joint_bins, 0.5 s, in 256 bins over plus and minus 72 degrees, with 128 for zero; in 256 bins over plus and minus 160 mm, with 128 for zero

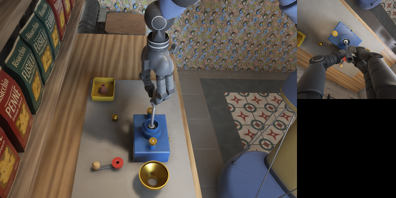R joints 130 28 -125 97 -70 35 47, 794 -161 278, -2 6 -100, -30 95 6, 3, tips 0 -13 176, 15 13 178, -15 13 178. Torso joints 591. Camera 1049 344 843, -29 -63 -72, -93 36 7

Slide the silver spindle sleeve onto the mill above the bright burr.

126 128 128 129 129 126 129 0 128 128 128 128 128 128 128 128 128 128
